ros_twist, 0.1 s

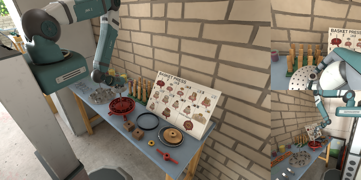R 401 49 1041, 30 45 -84, 83 -55 0, 6, tips 14 32 124, 15 63 125, 7 45 63. Base. Camera -139 -568 1535, 63 55 -55, 62 -78 -7

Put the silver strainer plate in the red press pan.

twist: {linear: {x: 0.005, y: -0.001, z: -0.023}, angular: {x: 0.00, y: 0.00, z: 0.00}}
gripper: {position: 0.000}
thumb: {thumb_x: 0.000, thumb_y: 0.000, thumb_z: 0.000}
index: {index_x: 0.000, index_y: 0.000, index_z: 0.000}
middle: {middle_x: 0.000, middle_y: 0.000, middle_z: 0.000}
cmd_vel: {linear: {x: 0.000, y: 0.000}, angular: {z: 0.00}}
